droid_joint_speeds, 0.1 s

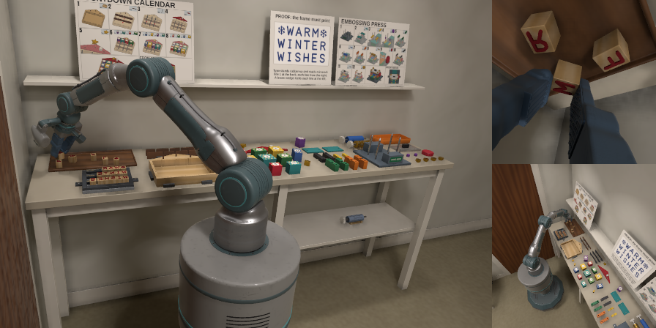R joints -50 49 69 -1 32 1, 551 618 45, 33 38 -87, -76 65 0, 23. Torso joints 39. Base. Camera -867 211 609, 90 -21 -38, -19 -98 9

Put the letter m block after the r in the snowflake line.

[0.12, -0.47, 0.74, 0.77, -0.15, -1.37, 0.79, 0.000, 0.000, 0.000, 0.00]
